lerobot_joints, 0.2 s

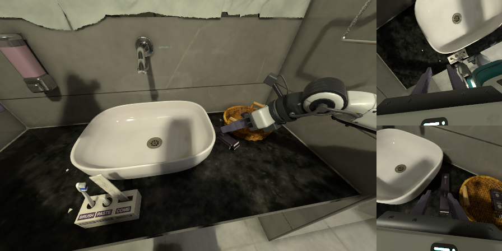R joints 87 70 -80 122 -98 56 26, 508 -191 872, 52 42 -74, 53 -84 -11, 54. L joints 155 55 -116 96 -51 115 26, 350 320 1082, 0 0 -100, -27 -96 0, 50. Torso joints 206. Base. Head -4 40. Camera 155 -6 1185, 76 -5 -64, -7 -100 0
{"right_j1.pos": 86.6, "right_j2.pos": 69.5, "right_j3.pos": -79.6, "right_j4.pos": 122.3, "right_j5.pos": -98.5, "right_j6.pos": 55.9, "right_j7.pos": 26.1, "right_grip.pos": 42, "left_j1.pos": 154.9, "left_j2.pos": 54.9, "left_j3.pos": -116.0, "left_j4.pos": 95.8, "left_j5.pos": -51.1, "left_j6.pos": 115.1, "left_j7.pos": 25.8, "left_grip.pos": 39, "t1.pos": 206.1, "forward.pos": 0.0, "left.pos": 0.0, "turn_left.pos": 0.0, "pan.pos": -3.9, "tilt.pos": 40.0}

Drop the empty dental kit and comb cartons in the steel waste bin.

{"right_j1.pos": 82.1, "right_j2.pos": 71.1, "right_j3.pos": -82.7, "right_j4.pos": 121.8, "right_j5.pos": -106.9, "right_j6.pos": 48.3, "right_j7.pos": 22.2, "right_grip.pos": 42, "left_j1.pos": 155.0, "left_j2.pos": 54.8, "left_j3.pos": -116.0, "left_j4.pos": 95.8, "left_j5.pos": -51.1, "left_j6.pos": 115.2, "left_j7.pos": 25.8, "left_grip.pos": 39, "t1.pos": 206.0, "forward.pos": 0.0, "left.pos": 0.0, "turn_left.pos": 0.0, "pan.pos": -3.8, "tilt.pos": 40.0}
